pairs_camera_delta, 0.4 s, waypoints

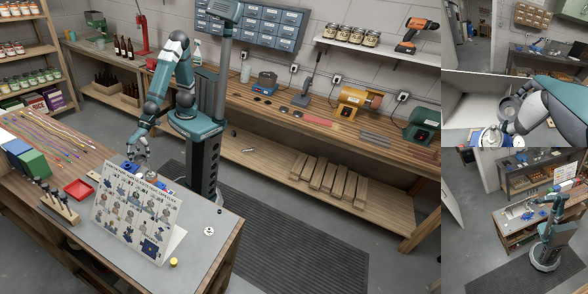R -373 50 1092, 18 95 24, -82 28 -49, 35, tips 15 13 124, 15 82 125, 6 44 63. Base. Camera 1008, 9 -79 -61

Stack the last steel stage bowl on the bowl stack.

position x=+39 y=+3 z=+7 rotation rx=+0.5 ry=-2.8 rz=-2.8 grip=-15 thumb thumb_x=+1 thumb_y=+11 thumb_z=-1 index index_x=+1 index_y=-11 index_z=-1 middle middle_x=+0 middle_y=+0 middle_z=+0
